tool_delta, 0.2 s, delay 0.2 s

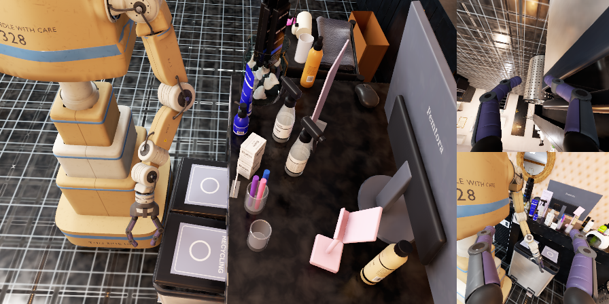R -577 609 574, 94 7 33, 33 -24 -91, 126, tips 0 -74 146, 0 74 147. L -216 1140 446, -3 76 -65, 98 16 14, 39, tips 0 28 146, 0 -27 147. Camera 1760, 4 81 59, 100 -6 0

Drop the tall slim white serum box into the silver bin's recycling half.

R500500499500500500500 L494459476495499505541t500524500i500475500
